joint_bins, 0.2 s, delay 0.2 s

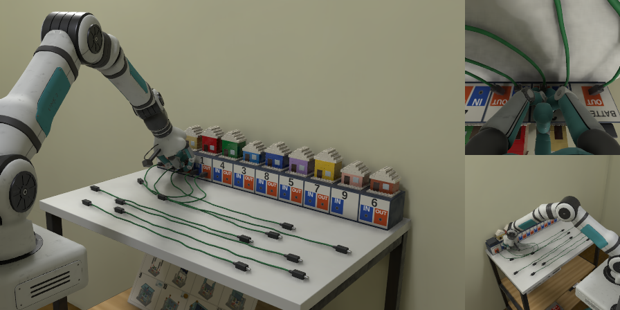R joints -23 44 80 -28 28 8, 780 253 31, 55 0 -83, 67 59 45, 17, tips 0 14 126, -13 9 109, 9 7 142, 15 -19 82, -7 -8 141. Torso joints 541. Base. Camera -357 -831 504, 76 60 -27, 62 -78 2

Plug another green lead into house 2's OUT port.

128 128 128 128 128 128 36 128 128 128 128 128 128 128 128 128 128 128 128 128 128 128 128 128 128 128
